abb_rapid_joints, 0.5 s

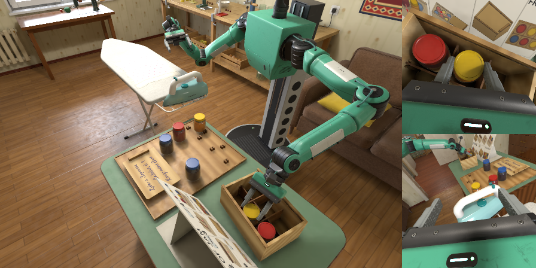R joints 40 29 -7 108 -75 87 -30, 557 -157 324, 4 96 -28, 99 -7 -10, 110. L joints 74 86 -91 83 -110 34 31, 607 736 92, 64 23 -73, 35 -94 0, 55. Torso joints 585. Base. Camera 916 1042 803, -28 -69 -67, -93 38 -1
T_ROB_R: MoveAbsJ [40.2,29.4,-7.5,107.6,-75.2,86.6,-29.9], vmax, fine, tool0;
T_ROB_R: g_MoveTo 110.0;
T_ROB_L: MoveAbsJ [74.5,85.7,-91.0,82.7,-110.0,33.6,30.6], vmax, fine, tool0;
T_ROB_L: g_MoveTo 55.0;
Set_torso [584.6];
Set_base [0.0,0.0,0.0];

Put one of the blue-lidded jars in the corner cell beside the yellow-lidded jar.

T_ROB_L: MoveAbsJ [74.3,85.6,-91.0,82.6,-109.9,33.9,30.4], vmax, fine, tool0;
T_ROB_L: g_MoveTo 70.0;
Set_base [0.0,0.1,0.0];
